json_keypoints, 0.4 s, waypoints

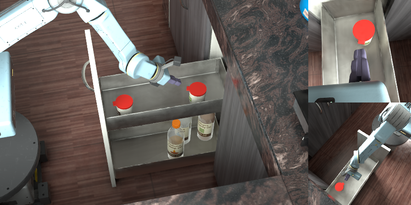R 745 -12 491, 75 0 -67, 4 -100 5, 0. Camera 482 -1119 1869, 10 60 -80, 98 -19 -2
{"arm": {"points": [655.3, -11.2, 570.9, 744.4, -1.8, 490.5, 745.2, -21.7, 491.5]}}

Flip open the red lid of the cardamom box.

{"arm": {"points": [657.0, -11.1, 564.6, 746.4, -2.1, 484.5, 747.1, -22.1, 485.5]}}
